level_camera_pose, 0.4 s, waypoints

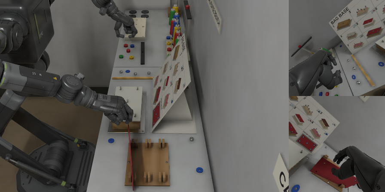R -92 708 842, 32 95 1, 95 -32 5, 19, tips 16 30 124, 23 63 126, 6 63 125, -10 40 66, -22 39 60. L -101 667 1409, 1 100 0, -100 1 3, 9, tips 18 -30 106, 18 -64 108, 7 -43 74, -10 -41 66, -21 -39 60. Base. Camera 862, -1 58 81, 100 2 0
R477677460532595501595468505019t500500500i500500500m500500500r500500500l500500500 L475667602501600500400501503009t500500500i500500500m500500500r500500500l500500500 B500500500

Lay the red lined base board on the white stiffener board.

R484675445500600499600500509019 Li501500500r500500499
